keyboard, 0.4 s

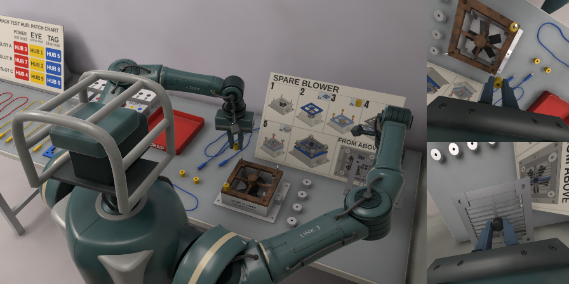R 399 824 746, 0 100 1, 43 -1 90, 22. L 13 821 910, 1 100 0, -97 1 23, 17. Base. Camera 968, -5 66 75, 100 7 0

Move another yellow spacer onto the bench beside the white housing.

R> x9 L> a61 f35 s1 q23 x6
